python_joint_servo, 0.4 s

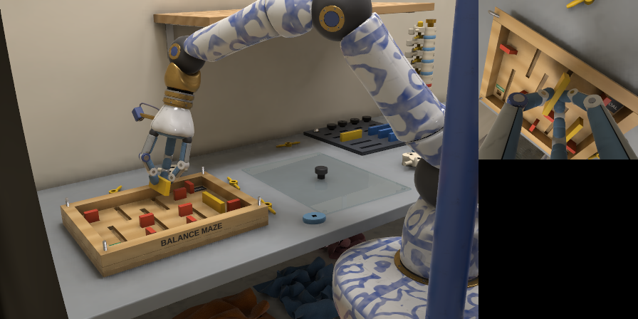R joints -55 29 -29 86 33 65 106, 461 355 73, -3 31 -95, 0 -95 -31, 4, tips 0 -15 146, 7 5 144, -4 5 145. Torso joints 374. Base. Camera -449 739 433, 81 -50 -32, -54 -84 -3
arm.servo_j([-0.953, 0.499, -0.503, 1.500, 0.580, 1.132, 1.848])
arm.gripper.move(0.004)
arm.move_thumb(0.000, -0.015, 0.146)
arm.move_index(0.007, 0.005, 0.144)
arm.move_middle(-0.004, 0.005, 0.145)
torso.move(0.374)
base.move(0.000, 0.000, 0.000)

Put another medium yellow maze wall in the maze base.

arm.servo_j([-0.929, 0.507, -0.490, 1.495, 0.613, 1.136, 1.827])
arm.gripper.move(0.003)
arm.move_thumb(0.000, 0.002, 0.136)
arm.move_index(-0.010, -0.006, 0.132)
arm.move_middle(0.013, -0.007, 0.131)
